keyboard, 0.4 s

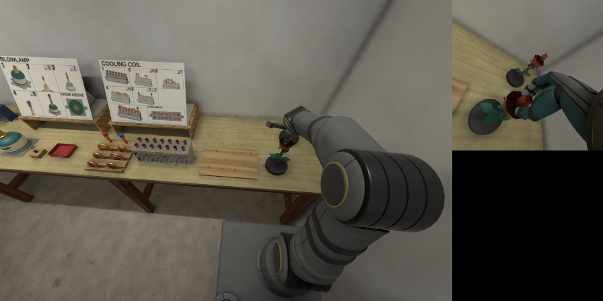R 253 515 458, 1 100 -1, 53 1 85, 25, tips 12 21 105, 20 58 105, 6 59 105. Camera 732, 0 79 61, 100 0 0

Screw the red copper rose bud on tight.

> d1 q24 x1
